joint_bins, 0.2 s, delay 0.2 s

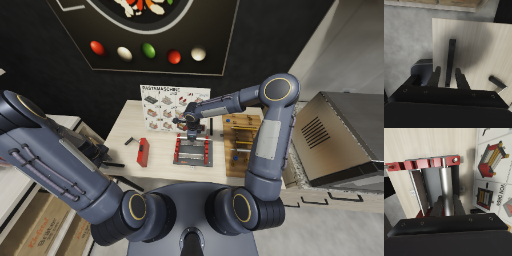R joints -2 50 32 104 -54 56 -15, 422 -30 954, 0 0 -100, 99 -14 0, 24. L joints 19 30 -30 112 1 27 36, 323 452 896, 0 0 -100, 99 -16 0, 36. Torso joints 593. Base. Head -3 55. Camera 45 -3 1596, 57 -3 -82, -6 -100 0

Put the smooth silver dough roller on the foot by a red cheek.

128 129 127 128 127 126 129 0 128 128 128 128 128 128 128 84 128 128 128 128 128 128
